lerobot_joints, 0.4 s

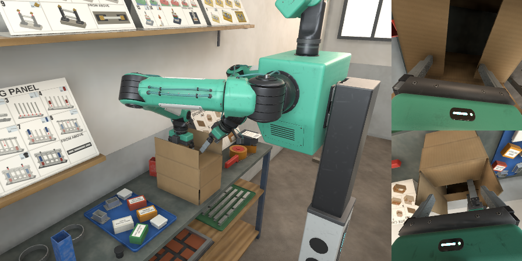R joints 81 5 -110 125 41 -97 123, 400 54 1076, 57 4 -82, -5 100 1, 109. L joints 91 27 -120 103 83 -61 -12, 531 106 1000, 0 0 -100, -100 -2 0, 110. Torso joints 835. Base. Camera -259 976 1619, 58 -72 -39, -78 -63 1
{"right_j1.pos": 81.2, "right_j2.pos": 4.7, "right_j3.pos": -109.9, "right_j4.pos": 125.3, "right_j5.pos": 40.8, "right_j6.pos": -97.0, "right_j7.pos": 122.6, "right_grip.pos": 99, "left_j1.pos": 90.9, "left_j2.pos": 26.9, "left_j3.pos": -119.9, "left_j4.pos": 102.6, "left_j5.pos": 83.3, "left_j6.pos": -61.1, "left_j7.pos": -11.6, "left_grip.pos": 100, "t1.pos": 835.2, "forward.pos": 0.0, "left.pos": 0.0, "turn_left.pos": 0.0}

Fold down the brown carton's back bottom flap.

{"right_j1.pos": 79.8, "right_j2.pos": 13.0, "right_j3.pos": -98.8, "right_j4.pos": 130.4, "right_j5.pos": 50.4, "right_j6.pos": -96.7, "right_j7.pos": 127.4, "right_grip.pos": 99, "left_j1.pos": 90.8, "left_j2.pos": 26.7, "left_j3.pos": -120.0, "left_j4.pos": 102.3, "left_j5.pos": 83.4, "left_j6.pos": -61.1, "left_j7.pos": -11.8, "left_grip.pos": 100, "t1.pos": 834.8, "forward.pos": 0.0, "left.pos": 0.1, "turn_left.pos": 0.0}
